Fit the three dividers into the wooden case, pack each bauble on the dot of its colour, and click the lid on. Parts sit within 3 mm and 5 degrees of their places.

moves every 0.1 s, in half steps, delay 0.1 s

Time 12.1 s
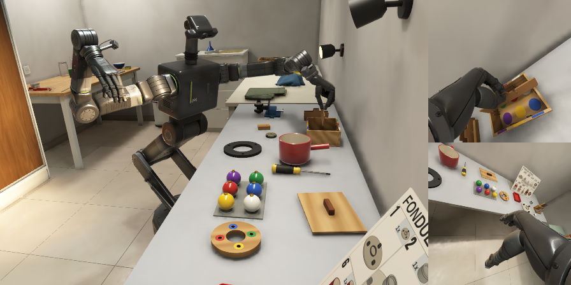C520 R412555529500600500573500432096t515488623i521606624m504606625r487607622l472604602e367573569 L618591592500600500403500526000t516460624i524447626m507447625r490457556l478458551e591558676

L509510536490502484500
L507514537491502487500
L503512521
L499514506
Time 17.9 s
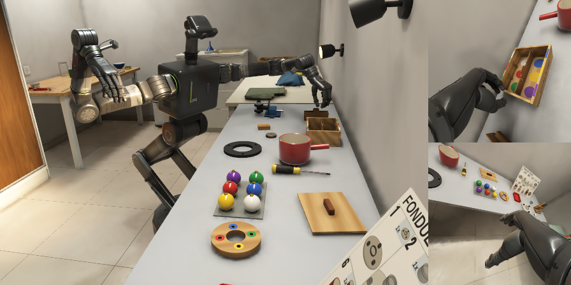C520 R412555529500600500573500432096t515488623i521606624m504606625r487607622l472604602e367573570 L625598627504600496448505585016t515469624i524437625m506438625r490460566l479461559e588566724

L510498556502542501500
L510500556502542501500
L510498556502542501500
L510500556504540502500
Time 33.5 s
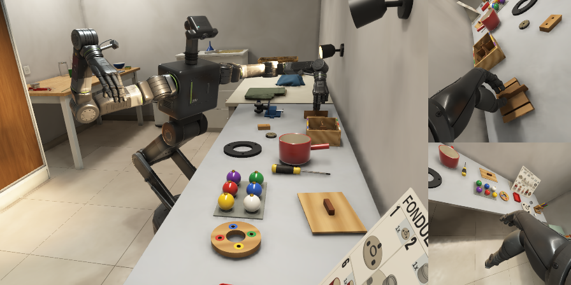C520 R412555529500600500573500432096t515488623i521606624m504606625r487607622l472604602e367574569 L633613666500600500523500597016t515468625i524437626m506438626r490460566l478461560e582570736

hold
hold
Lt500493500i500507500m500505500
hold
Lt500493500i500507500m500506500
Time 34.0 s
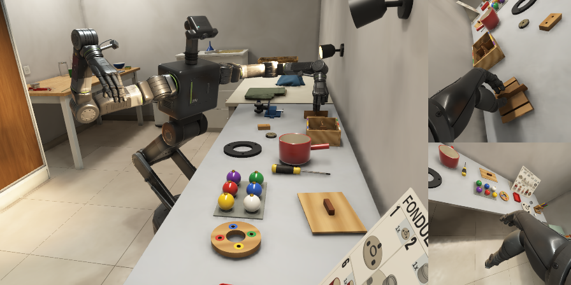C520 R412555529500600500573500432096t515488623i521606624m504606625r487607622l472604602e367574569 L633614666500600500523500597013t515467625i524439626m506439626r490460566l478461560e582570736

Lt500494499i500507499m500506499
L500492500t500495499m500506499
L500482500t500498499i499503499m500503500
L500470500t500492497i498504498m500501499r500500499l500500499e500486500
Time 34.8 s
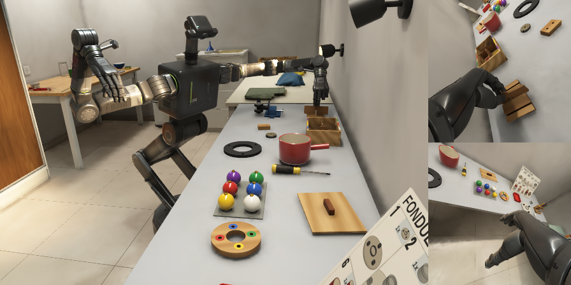C520 R412555529500600500573500432096t515488623i521606624m504606625r487607622l472604602e367573569 L633606666500600500523500597000t515459624i524447625m507445625r490460564l479460557e582568736

L489406468r500500497l500500498
L481422439r500500497l500500498
L470452414
L468480398500502500500r500499497l500499498
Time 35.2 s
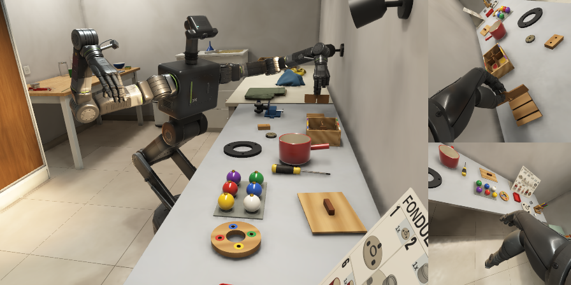C520 R412555529500600500573500432096t515488623i521606624m504606625r487607622l472604602e367573569 L630588659500600500523500597000t515459624i524446625m506445625r490460560l479460554e586564729

L466494392e522492446
L464498391500502500500
L463500389r499499498l500499498
L463500389
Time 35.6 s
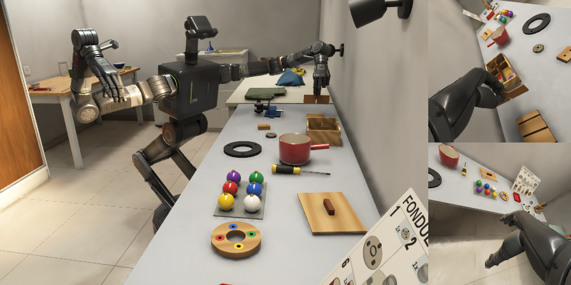C520 R412555529500600500573500432096t515488623i521606624m504606625r487607622l472604602e367574569 L623587638500600500524500597000t515459624i524446625m506445625r490459558l479459553e590563717

L466500392
L467500395500502500500r500498499
L467498399e508490424
L471506417
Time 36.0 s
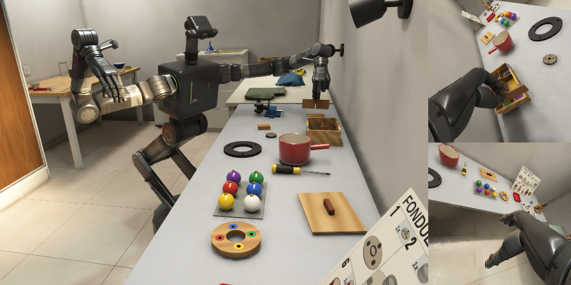C520 R412555529500600500573500432096t515488623i521606624m504606625r487607622l472604602e367574569 L617587619500600501525499597000t515459624i524446625m506445625r490458556l478458551e593563706

L480520446498500499500
L490526471
hold
L500504500
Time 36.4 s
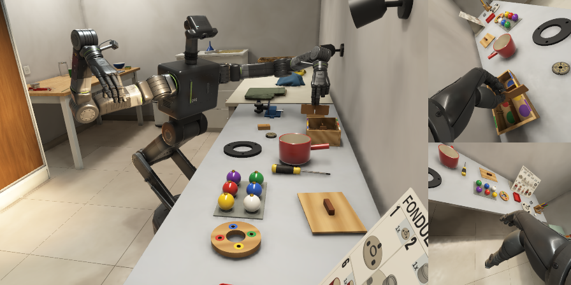C520 R412555529500600500573500432096t515488623i521606624m504606625r487607622l472604602e367573570 L613590606500600501525499597000t515459624i524446625m506445625r490457556l478458551e593563697

hold
hold
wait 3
L500496504
hold
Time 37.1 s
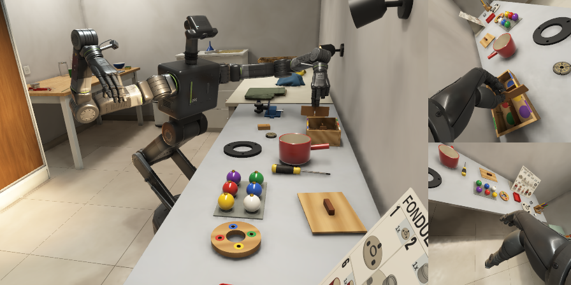C520 R412555529500600500573500432096t515488623i521606624m504606625r487607622l472604602e366573570 L613591606500600500525500597000t515459624i524446625m506445625r490457556l478458551e593564697

hold
hold
L517504502496498500500
L533508501493494501500
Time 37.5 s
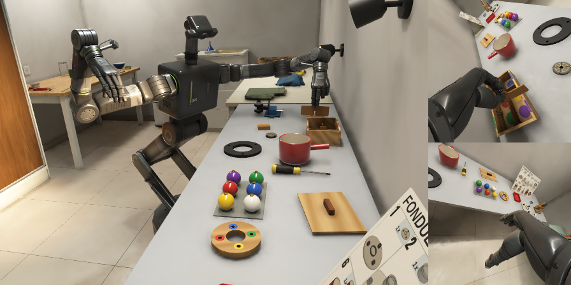C520 R412555529500600500573500432096t515488623i521606624m504606625r487607622l472604602e366573570 L613591606500600500525500597000t515459624i524446625m506445625r490457556l478458551e593564697

L543512499491492500500
L541510498491492500500
L530510499
L518510500496498500500
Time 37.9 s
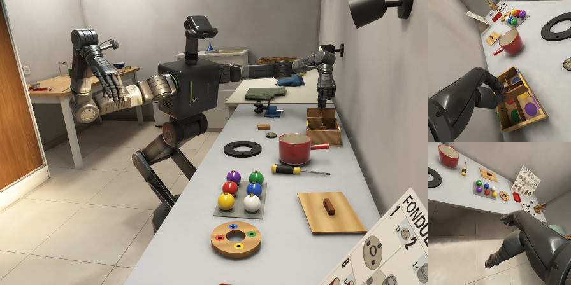C520 R412555529500600500573500432096t515488623i521606624m504606625r487607622l472604602e366573570 L621593605500600495521505598000t515459624i524446625m506445625r490457556l478458551e593566696

L506512501
L503514504
L500516504
L499518502
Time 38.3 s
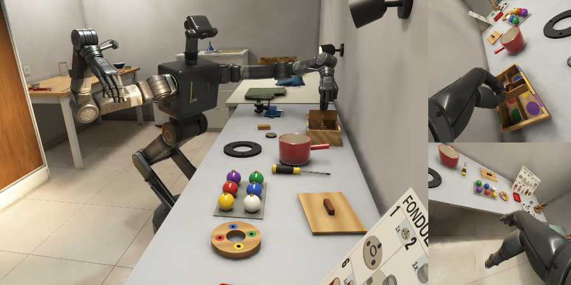C520 R412555529500600500573500432096t515488623i521606624m504606625r487607622l472604602e366573570 L622596605500600493520506598000t515459624i524446625m506445625r490457556l478458551e593568696

L499518502
L499518502
L501518503
L501518503
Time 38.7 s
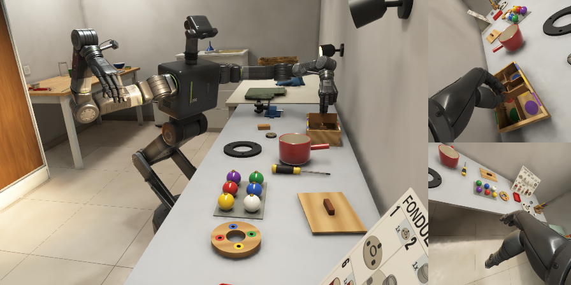C520 R412555529500600500573500432096t515488623i521606624m504606625r487607622l472604602e366573570 L622600605500600493520507598000t515459624i524446625m506445625r490457556l478458551e593569697

L501518503
L499520502e499502506
Lt502486495m499508496
L499504502
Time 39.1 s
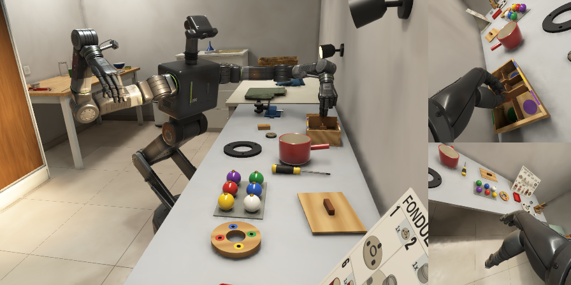C520 R412555529500600500573500432096t515488623i521606624m504606625r487607622l472604602e367573570 L622604605500600493520506598000t515459624i524446625m506445625r490457556l478458551e593570697

hold
hold
L501516503
L501532503
L501538503
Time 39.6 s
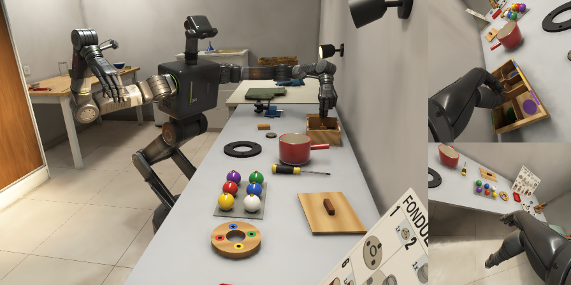C520 R412555529500600500573500432096t515488623i521606624m504606625r487607622l472604602e366573570 L622605605500600493520507598000t515459624i524447625m505446625r490457556l478458551e593571698

L501530503
L499524502
L499518502
L501510503
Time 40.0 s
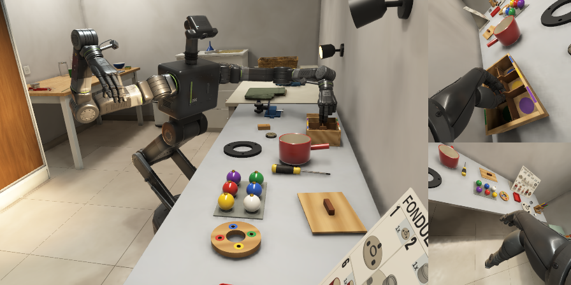C520 R412555529500600500573500432096t515488623i521606624m504606625r487607622l472604602e367573570 L622612605500600493520507598000t515459624i524447625m505446625r490457556l478458551e593574698

L501504503
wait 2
Lt501493498i499503499m500504498
L501498503t501500500i500501500m500501500
Lt500501500i500499500m500499500
Lt500501500i500498500m500498500
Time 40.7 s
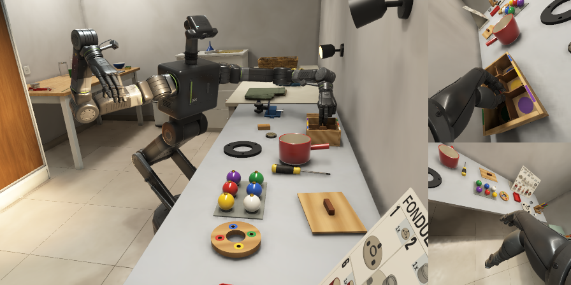C520 R412555529500600500573500432096t515488623i521606624m504606625r487607622l472604602e366573570 L622613605500600493520507598000t515460625i524446626m505445625r490457556l478458551e593574698

Lt500502500i500498500m500498500
Lt500503500i500497500m500497500
hold
Lt500503500m500500499
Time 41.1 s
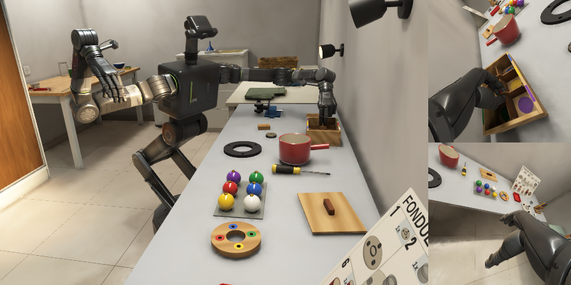C520 R412555529500600500573500432096t515488623i521606624m504606625r487607622l472604602e367573570 L622613605500600493520506598005t515462624i524443626m505442625r490457556l478458551e593574698

Lm500501500
Lt500502500
L501496503
L500494504
L500488504
L500482504r500501502l500501501
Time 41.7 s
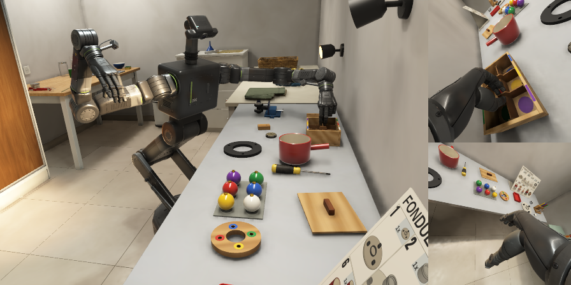C520 R412555529500600500573500432096t515488623i521606624m504606625r487607622l472604602e367573569 L622612606500600493520506598008t515465624i524442626m505442625r490457556l478458551e593574698

L501474503
L499466502l500501501
L500456500r500500502l501502503
L499444502m501500500r500502507l501501505
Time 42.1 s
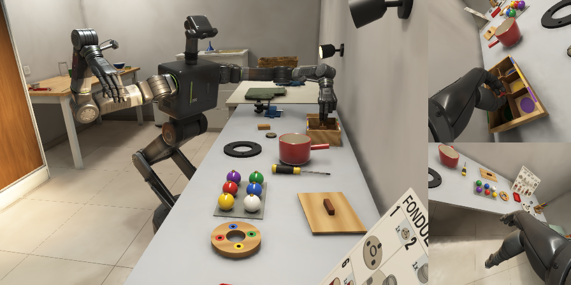C520 R412555529500600500573500432096t515488623i521606624m504606625r487607622l472604602e367573569 L622608606500600493520507598008t515465624i524442626m505442625r490458558l478460552e593573698

L499442502r500502506
L499446502r500501504l500500502
L499462502r500500502l500500502e502478496
Lr500500502
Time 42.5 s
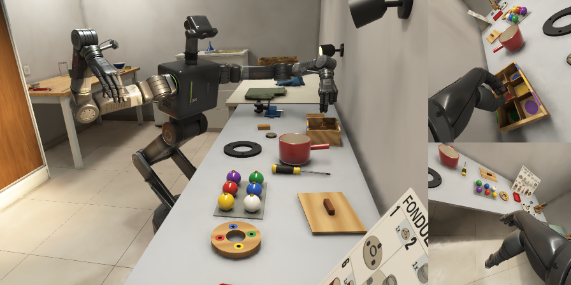C520 R412555529500600500573500432096t515488623i521606624m504606625r487607622l472604602e367573569 L622597606500600493520507598008t515465624i524442626m506442625r490460564l478461557e593568697

hold
L502498501l501500502
hold
hold
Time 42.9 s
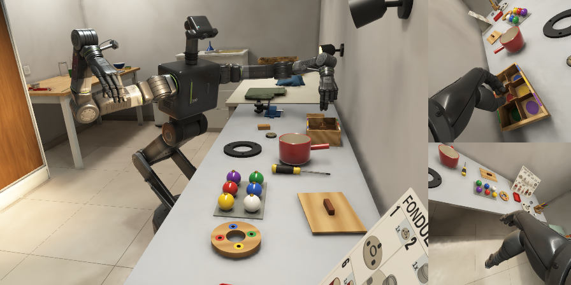C520 R412555529500600500573500432096t515488623i521606624m504606625r487607622l472604602e367574569 L622596606500600493520506598008t515465624i524442626m506442625r490460566l479461559e593567697

hold
Ri499500500m500493500r500499500
Ri497500500m500467494r500480501l501492504
Ri495500500m501445473r501448487l503463506
Rm502451457r502438457l507439486
Ri497500500m502474462r502461448l506448460
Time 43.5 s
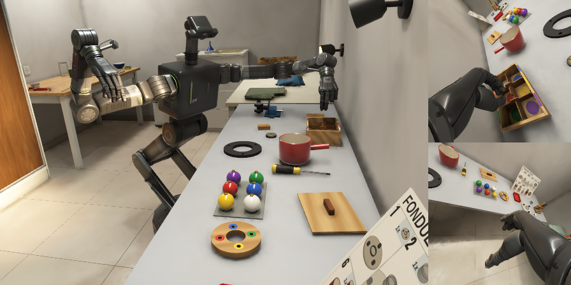C520 R412555529500600500573500432084t515488623i518605624m504569616r488580621l473590608e367574569 L622596606500600493520507598008t515465624i524442626m506442625r490460566l479461560e593567697

Rm501493480r502488463l504476456
Rm500498493r501499488l500497472
Rm500500495r500500498l500500492
R501500498500502500500t500502501i500493502m500500496r500500497l500501496 L500494504
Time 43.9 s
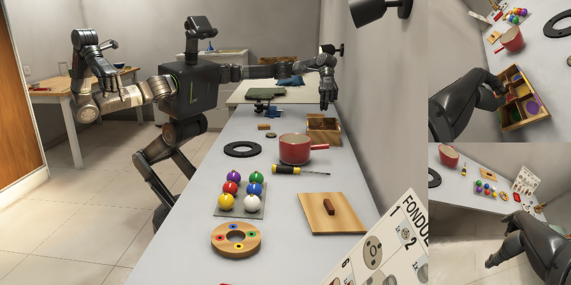C520 R412555529500600500573500432071t515488623i515605624m506543578r490540569l479539562e367574569 L622596606500600493520507598008t515465624i524442626m506442625r490460566l479461560e593567697

R507510481500510500500t500508501i500488501e493496514 L497470510500498500500
R516524459500518500500t500512501i500485498e483486525 L495444520500494500500
R522538437500528500500t500513501i500489494e482478527 L484434550500488500500
R526546424500534500500i500489487e493480510 L473446583500482500500
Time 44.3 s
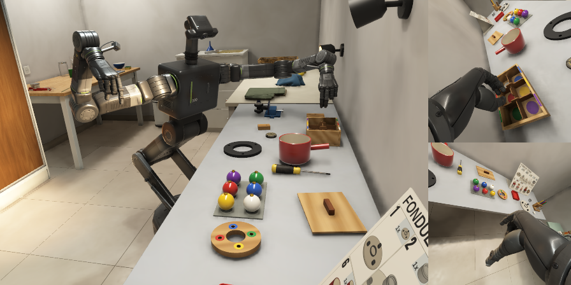C520 R413557525500600500569500428059t515494624i515592625m506544575r490540567l478539560e365572571 L622591607500600493519507598008t515465624i524442626m506442625r490460566l479461560e593564698

R530550415498538499500i501489485e503486495 L466460606502476501500
R532548411498538499500t500501497i501490489e512486479 L466464612501474503500
R530552410498538499500t500505493i501490496 L463468613501474503500
R531554408498540499500t500511485i501490499 L463470613501474503500
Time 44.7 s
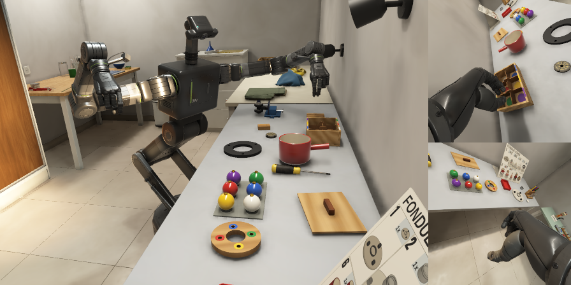C520 R419567509500600500551500414041t515504624i516576608m506544575r490540566l478539560e365569571 L616582625501600494505506600008t515465624i524442626m506442625r490460566l479461560e590562717

R533552409497540501500t501511484i501495500 L463468613502474501500
R533552409497540501500t501509489i501495500 L465468614504474502500
R533552409500540500500t501509495 L465470614504474502500
R531552408500540500500t501510499i500497500 L464470611503474504500
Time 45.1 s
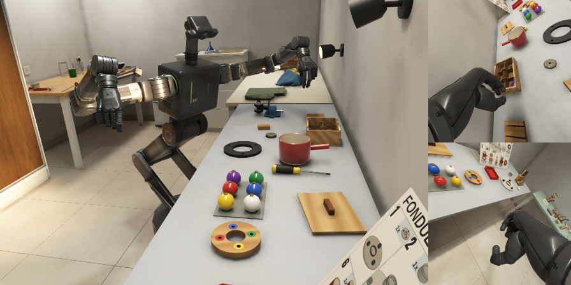C520 R425577491500600500527500404024t516517608i517568608m506544574r490540566l478539560e370566564 L609576646502600495487505599008t515465624i524442626m506442625r490460566l479461560e581562738

R532552407498540499500t500504499i500498499 L464470611501474503500
R534552407497538501500t500504498i501492497m500500498r500501498l501500499 L466470612502474501500
R533552409497538501500t500501500i500499500m501500500r500500499l500499500 L466470612504474502500
R532552411497538501500t501503501i500502501m500500501 L464470611503474504500
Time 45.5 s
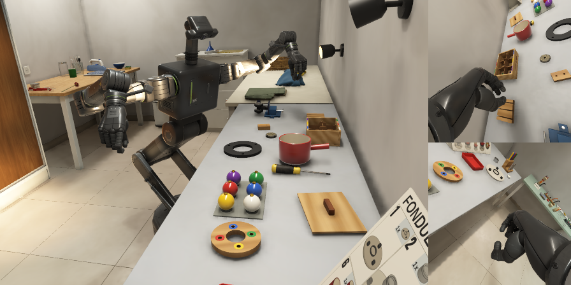C520 R431588473500600501501501400013t517525606i518563607m506544574r490540566l479539559e380564553 L602571668502600496469504595008t515465624i524442626m506442625r490460566l479461560e568563754

R531550413498538499500t500501500i500501500m500500501e578498445 L464470611501474503500e431518551
R529546418498536499500t501506497i501494497m500500497r500501498l501501498 L466470612502474501500e433522545
R525536430497530501500t500502500i499501500m499500500r500500501l501500500 L466470612504474502500e440524537
R519530447499524502500m500500501 L465470614504474502500e443518530
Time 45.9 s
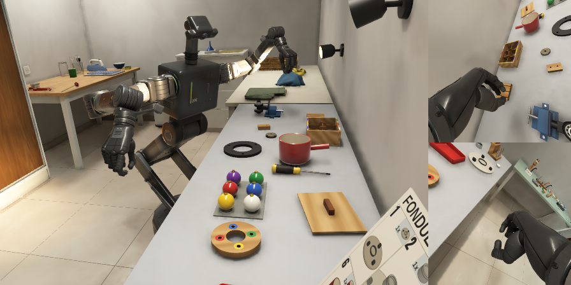C520 R436598457501600501477501403009t517529605i518561606m506543573r490540565l479539559e394564542 L595565690501600497453503588008t515465624i524442626m506442625r490460566l479461560e555567765

R512516470i499504502l500500501 L466470612503474504500
R505504489498506499500 L466470612501474503500e432504529
L465470608502476501500e415482532
L466472601502478501500e399470533
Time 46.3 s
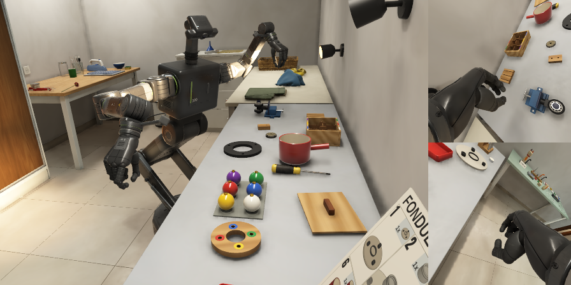C520 R439602449500600500467500406009t517530606i518564608m506543574r490540566l479539559e403564538 L588559714501600498436502577008t515465624i524442626m506442625r490460566l479461560e538569773

L472476584504480502500e408464524
L480482564502484501500e426468515
L491488536e459480507
hold
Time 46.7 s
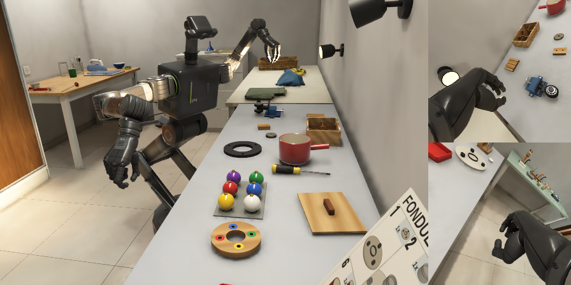C520 R439602450500600500466500406009t517529606i518564608m506543574r490540566l479539559e403565538 L582555729500600500428500569008t515465624i524442626m506442625r490460566l479461560e525564776

L503500504
hold
hold
hold
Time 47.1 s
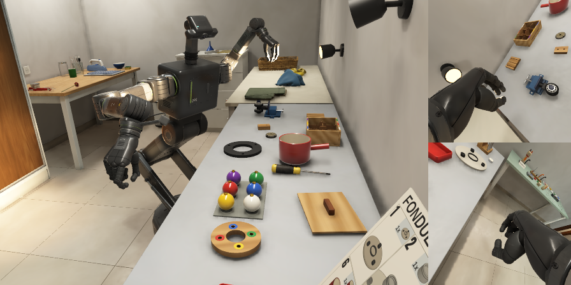C520 R439602450500600500466500406009t517529606i518564608m506543574r490540566l479539559e403564538 L582555731500600500427500568008t515465624i524442626m506442625r490460566l479461560e523563777

hold
R501496498 L502500496
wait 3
L502500501 B500500501
B502501509
